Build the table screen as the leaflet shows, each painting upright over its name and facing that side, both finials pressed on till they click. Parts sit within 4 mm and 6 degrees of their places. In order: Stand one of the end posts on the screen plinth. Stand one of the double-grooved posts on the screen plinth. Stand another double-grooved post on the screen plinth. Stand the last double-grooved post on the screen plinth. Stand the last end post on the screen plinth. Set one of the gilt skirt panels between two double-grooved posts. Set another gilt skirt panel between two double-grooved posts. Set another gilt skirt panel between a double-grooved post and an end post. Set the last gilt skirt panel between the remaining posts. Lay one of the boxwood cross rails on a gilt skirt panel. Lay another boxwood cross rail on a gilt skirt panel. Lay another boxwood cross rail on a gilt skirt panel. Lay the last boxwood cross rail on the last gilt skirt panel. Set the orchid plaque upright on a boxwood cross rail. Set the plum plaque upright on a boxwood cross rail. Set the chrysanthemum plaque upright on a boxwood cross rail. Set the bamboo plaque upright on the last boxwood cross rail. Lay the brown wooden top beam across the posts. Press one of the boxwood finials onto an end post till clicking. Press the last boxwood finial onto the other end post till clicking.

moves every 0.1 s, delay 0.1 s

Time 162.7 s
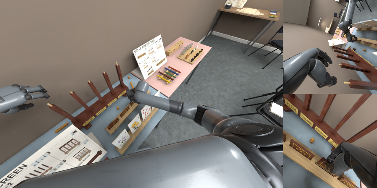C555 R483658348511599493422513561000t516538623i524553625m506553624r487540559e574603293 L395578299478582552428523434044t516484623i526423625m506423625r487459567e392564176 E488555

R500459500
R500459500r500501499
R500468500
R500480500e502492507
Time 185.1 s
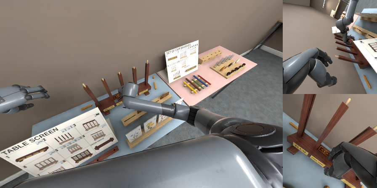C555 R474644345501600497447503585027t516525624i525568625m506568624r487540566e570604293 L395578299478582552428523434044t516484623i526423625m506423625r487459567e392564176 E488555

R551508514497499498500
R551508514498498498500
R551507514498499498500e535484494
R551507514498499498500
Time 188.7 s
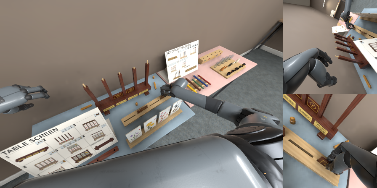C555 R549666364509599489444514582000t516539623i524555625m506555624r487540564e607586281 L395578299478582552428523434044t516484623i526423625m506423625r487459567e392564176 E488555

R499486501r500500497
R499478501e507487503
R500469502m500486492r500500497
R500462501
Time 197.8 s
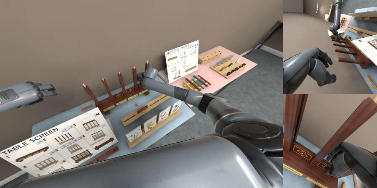C555 R498644382497600503454496589020t517529624i525565625m506565625r487540567e583590302 L403579307473576559416512447035t517478623i526427625m506427624r487460566e384559185 E488555

R517459475 L532502527505521519500t500496500i500503500
R521459474 L528503523506523518500t501485496i499509498m500508497r500500499
R526461477 L524503519507523517500t500499500i500501500m500501500r500500501
R532464481 L522503517507524516500t501491498i500505499m500506499r500500499
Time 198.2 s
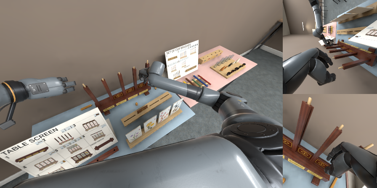C555 R505628373497600504454495589020t517529624i525565625m506565625r487540567e592585299 L415579317474566571404491473024t517471623i525432624m506431624r487459566e377552197 E488555

R539467487 L521503516507525515500t499509502i500497501m500498502r500500501
R544468493498499499500 L520503516507524515500e494481528
R543470496 L520502515506523514500
R539472497e526461481 L517502513506521513500
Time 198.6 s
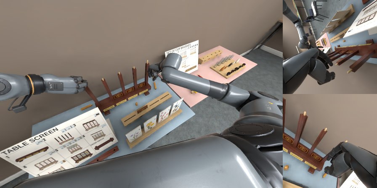C555 R523611367498600503453496588020t517529624i525565625m506565625r487540567e610569289 L426581326490552585407466510024t517473623i525432624m506432625r487460566e373542213 E488555

R538473497499499499500 L515502513506520513500e496502526
R540471496 L516502514506522513500e495521530
R541470496 L518502516506523514500e497529536
R537472497499499500500 L518502514505520513500e499524532
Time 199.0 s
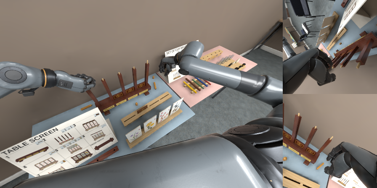C555 R541599365498600502452497588020t517529624i525565625m506565625r487540567e620549279 L433581333510544589424446535027t516475623i525432624m506432625r487460566e371548227 E488555

R533476498e504453478 L516501512505517511500
R530478498499499499500e504474479 L515502511505516510500
R531476497e506505481 L518503510505518511500
R535473498499499499500 L522505509505520512500
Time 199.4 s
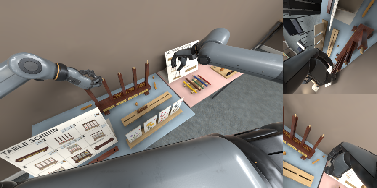C555 R555588364499600502451498587020t517529624i525565625m506565625r487540567e622538269 L441582338527540588446431548027t516475623i525432624m506432625r487460566e372555239 E488555

R541471498499499499500 L530507507506521513500
R544469498499498499500 L537510505507523513500
R543469498498498498500 L542512503507524513500
R538470499 L544513501507525513500
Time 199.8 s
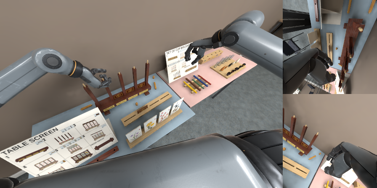C555 R573574363499600501449499586020t517529624i525565625m506565625r487540567e624548264 L456586341548540578480418554027t516475623i525432624m506432625r487460566e377560255 E488555

R529476500499499499500 L544513500507525513500
R519484500499498499500 L543513501507525513500
R511492500499499499500 L540515501507525513500
L534518501507524514500
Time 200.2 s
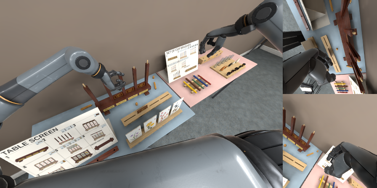C555 R584565363501600499446501584020t517529624i525565625m506565625r487540567e624548265 L476592341567544560517412545027t516475623i525432624m506432625r487460566e387563271 E488555

L526522500506524514500
L518525499505524515500
L512527499505524516500
L510529499504524516500
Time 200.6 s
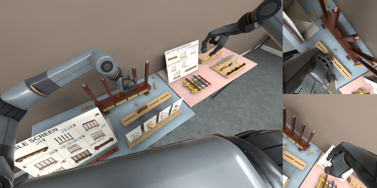C555 R584565363501600499447501585020t517529624i525565625m506565625r487540567e624548265 L487603341574556537550417525027t516475623i525432624m506432625r487460566e395563281 E488555

L509530499504523516500
L509529500505523516500
L510529500505524516500
L511529499504524516500
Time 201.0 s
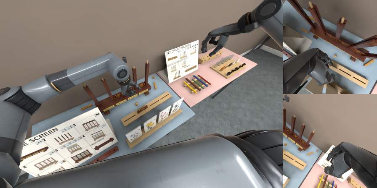C555 R584565363501600499447502585020t517529624i525565625m506565625r487540567e624548265 L491617340568572514573432497027t516475623i525432624m506432625r487460566e404562288 E488555

L511529498504523516500
L511530498505523516500
L511530498505524516500
L511529498505524516500
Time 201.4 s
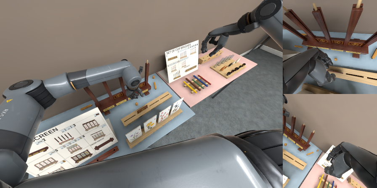C555 R584565363501600499447502585020t517529624i525565625m506565625r487540567e624548265 L495631339549587497581453464027t516475623i525432624m506432625r487460566e415561295 E488555

L511529498505523516500
L511530498505523516500
L511529498505522515500
L510526498504521514500
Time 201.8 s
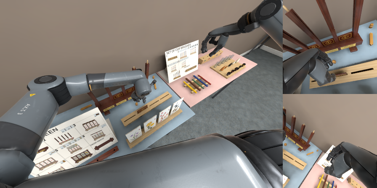C555 R584565363501600499447502585020t517529624i525565625m506565625r487540567e624548265 L500645338524597490570476433027t516475623i525432624m506432625r487460566e429562299 E488555

L508520498503516511500
L505513498503510507500
L502506499502505503500
R499499500 L500502499500502501500
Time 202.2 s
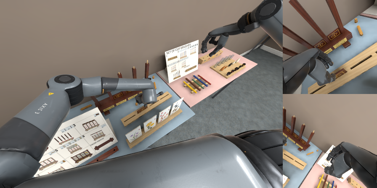C555 R584565363501600499447502585020t517529624i525565625m506565625r487540567e624548265 L502653337507599491557488419027t516475623i525432624m506432625r487460566e436563300 E488555

L500500500
hold
hold
L500503499
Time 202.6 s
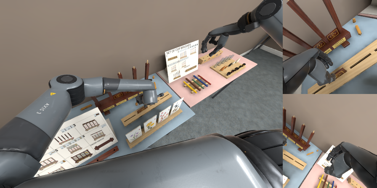C555 R584565363501600499447502585020t517529624i525565625m506565625r487540567e624548265 L502653337507599490556488418027t516475623i525432624m506432625r487460566e436563300 E488555

L500507499
L501513498
L501518498t500499500m500501500
L501520498t500495500i500504500m500505500
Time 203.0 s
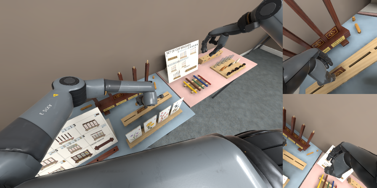C555 R584565363501600499447501585020t517529624i525565625m506565625r487540567e624548265 L503657337507599490556488418027t516475623i525432624m506432625r487460566e437565300 E488555

L501518498
L501513498i500504500m500505500
L500508498t500497500i500504500m500505500
L500504499t500497500i500504500m500505500
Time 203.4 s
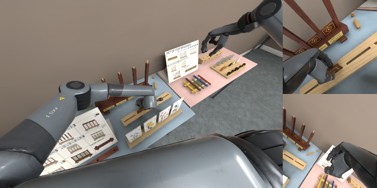C555 R584565363501600499447501585020t517529624i525565625m506565625r487540567e624548265 L503664336507599490557488418016t517470623i525436624m506438625r487460566e440569298 E488555

Lt500497500i500504500m500505500
Lt500496500i500505500m500505500
Li500505500m500505500
Lt500496500i500505500m500506500
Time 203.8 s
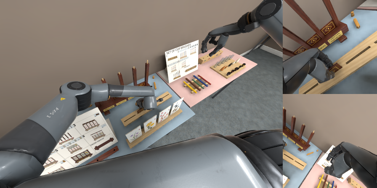C555 R584565363501600499447502585020t517529624i525565625m506565625r487540567e624548265 L503665336507599490557488418008t517466623i525441625m506443625r487460566e440570298 E488555

Lt500496500i500505500
Lt500501500i500505500m500501499
Lt501492497i500503498m500505497
Lt503479492i499508496m500511494r500500497
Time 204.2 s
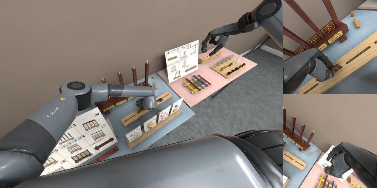C555 R584565363501600499447501585020t517529624i525565625m506565625r487540567e624548265 L503665336507599490557488418003t517466624i524447625m506447625r487460566e440570298 E488555

Lt505467485i499513493m500516491
L500497500t505468484i499514493r500500497
L500494500t505469485i499515493m500517491r500500497
L500488501m500517490r500500497
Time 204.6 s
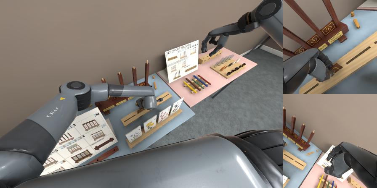C555 R584565363501600499447502585020t517529624i525565625m506565625r487540567e624548265 L503664336507599490556488418000t516462623i524447624m506447625r487460563e439569299 E488555

L499481501r500500497
L498472501r500500497e490487503
L499464501e490483504
L499460500r500499497e489480504
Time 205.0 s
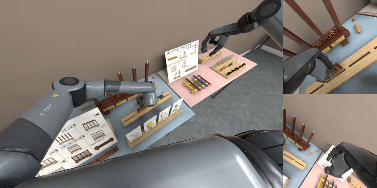C555 R584565363501600499447501585020t517529624i525565625m506565625r487540567e624548265 L502654336507599491557488418000t517462623i524446624m506447624r487459559e437565300 E488555

L500459500
L500466500
L500476500r500499499
L500487500
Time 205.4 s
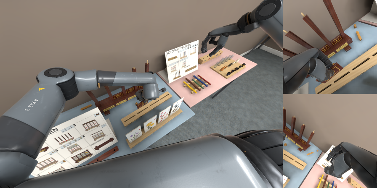C555 R584565363501600499447501585020t517529624i525565625m506565625r487540567e624548265 L503637336507599491557488418000t517462623i524446624m506447624r487458557e432555301 E488555

L500496500
R500500500
hold
hold
L496497500
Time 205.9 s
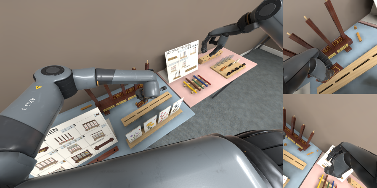C555 R584565363501600499447502585020t517529624i525565625m506565625r487540567e624548265 L503636336507599490557488418000t517462623i524446624m506447624r486458556e432555301 E488555

L490492501
L481485503
L471478505
L463472505
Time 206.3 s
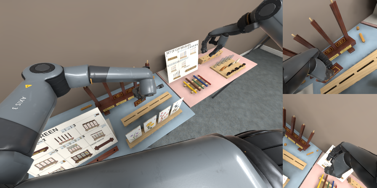C555 R584565363501600499447501585020t517529624i525565625m506565625r487540567e624548265 L494630338507599491557488418000t517462623i524446624m506447624r486458556e424550300 E488555

L459469506501501501500
L458468506
L458468506501502501500
L458468506501502502500
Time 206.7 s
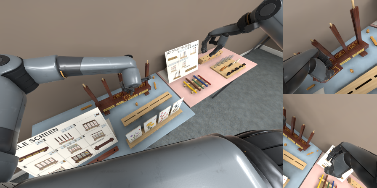C555 R584565363501600499447501585020t517529624i525565625m506565625r487540567e624548265 L476615340506600493555491417000t517462623i524446624m506447624r486458556e407539293 E488555

L457468506501501502500
L457468507501502502500
L457468507502502502500
L458468506502502501500
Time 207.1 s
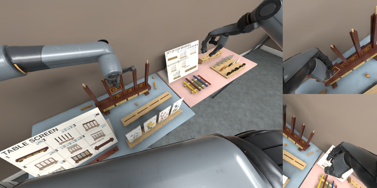C555 R584565363501600499447501585020t517529624i525565625m506565625r487540567e624548265 L459603343503600494553494415000t517462623i524446624m506447624r486458556e396532284 E488555

L458468506502502502500
L459469506502503502500
L460471506503504502500
L466479504503503503500
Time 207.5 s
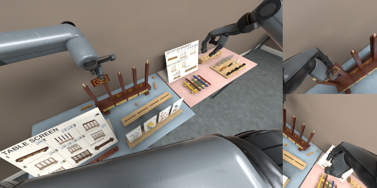C555 R584565363501600499447501585020t517529624i525565625m506565625r487540567e624548265 L438588346500600499549499413000t517462623i524446624m506447624r486458556e384525266 E488555

L475487503503502503500
L485496503502502502500
L493502502
L498504501
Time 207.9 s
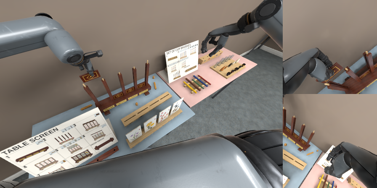C555 R584565363501600499447501585020t517529624i525565625m506565625r487540567e624548265 L431585347497600502546503411000t517462623i524446624m506447624r486458556e381524261 E488555

L499502500
hold
hold
hold
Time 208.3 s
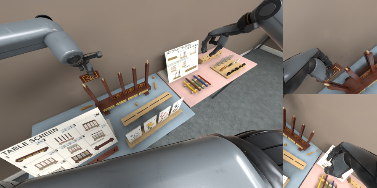C555 R584565363501600499447502585020t517529624i525565625m506565625r487540567e624548265 L430585347497600502546503411000t517462623i524446624m506447624r486458556e381524261 E488555

L501502500
L501504500500501501500
L501505500499501501500
L501505501499500501500
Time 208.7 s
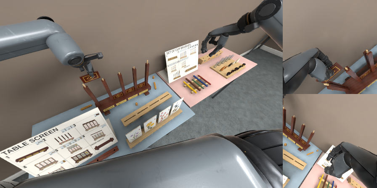C555 R584565363501600499447502585020t517529624i525565625m506565625r487540567e624548265 L431586347496600501546503411000t517462623i524446624m506447624r486458556e381524261 E488555

L500505501499500502500
L500506500
L501506500499500502500
L501505500
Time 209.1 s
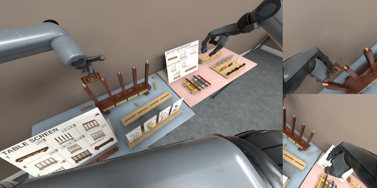C555 R584565363501600499447502585020t517529624i525565625m506565625r487540567e624548265 L431589347494600499546502411000t517462623i524446624m506447624r486458556e382525263 E488555

L501505500499500501500
L500506500499501501500
L499505499
L499505499
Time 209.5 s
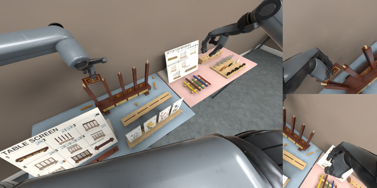C555 R584565363501600499447502585020t517529624i525565625m506565625r487540567e624548265 L431592347492600498545502411000t517462623i524446624m506447624r486458556e382526264 E488555

L499505500
L501504500
L502503501
L503504501
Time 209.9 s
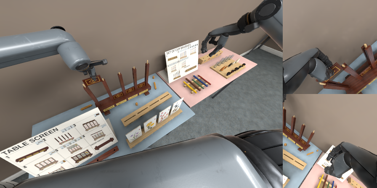C555 R584565363501600499447501585020t517529624i525565625m506565625r487540567e624548265 L431593347492600498545502411000t517462623i524446624m506447624r486458556e382527265 E488555

L502504501
L500505500501500499500
L498505499502500498500
L497504498
